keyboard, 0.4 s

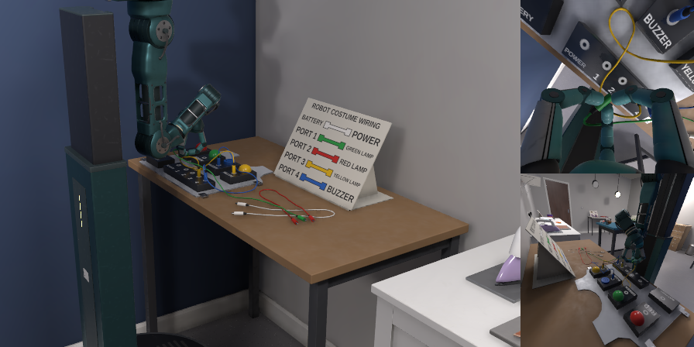R -254 728 2296, -16 99 2, 71 13 -69, 13, tips 0 -15 136, 14 8 136, -11 7 136. Base. Camera 825, 0 33 94, 100 0 0

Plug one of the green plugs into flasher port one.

> a43 f35 s9 k3 q13 l1 x13 thumb 0 2 -1 index 0 -3 0 middle 0 1 1
